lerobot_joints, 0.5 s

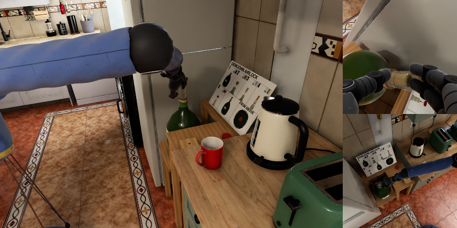R joints 101 48 -119 96 -24 -1 126, 970 -204 178, 53 47 -70, 78 6 63, 31, tips 0 -27 177, 15 26 178, -15 28 179. Torso joints 719. Base. Camera 143 -1080 716, 57 65 -50, 73 -68 -6
{"j1.pos": 101.0, "j2.pos": 47.5, "j3.pos": -118.5, "j4.pos": 96.0, "j5.pos": -24.1, "j6.pos": -0.9, "j7.pos": 126.0, "grip.pos": 21, "thumb_x.pos": 0.0, "thumb_y.pos": -27.2, "thumb_z.pos": 177.2, "index_x.pos": 15.2, "index_y.pos": 25.8, "index_z.pos": 177.9, "middle_x.pos": -15.2, "middle_y.pos": 27.6, "middle_z.pos": 179.1, "t1.pos": 718.6, "forward.pos": 0.0, "left.pos": 0.0, "turn_left.pos": 0.0}

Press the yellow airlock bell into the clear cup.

{"j1.pos": 100.5, "j2.pos": 43.9, "j3.pos": -116.5, "j4.pos": 100.5, "j5.pos": -31.7, "j6.pos": -21.4, "j7.pos": 147.7, "grip.pos": 19, "thumb_x.pos": 0.0, "thumb_y.pos": -27.2, "thumb_z.pos": 177.1, "index_x.pos": 15.2, "index_y.pos": 25.8, "index_z.pos": 177.9, "middle_x.pos": -15.2, "middle_y.pos": 22.5, "middle_z.pos": 176.9, "t1.pos": 717.7, "forward.pos": -0.1, "left.pos": 0.0, "turn_left.pos": 0.0}
